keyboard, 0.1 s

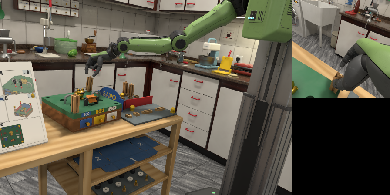R -260 243 1174, -29 92 -28, -86 -13 49, 20, tips 15 22 125, 15 72 126, 6 44 74, -10 40 66. Base. Camera 1225, 3 28 96, 99 -12 0

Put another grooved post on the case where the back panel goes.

> r1 i3 q3 x1
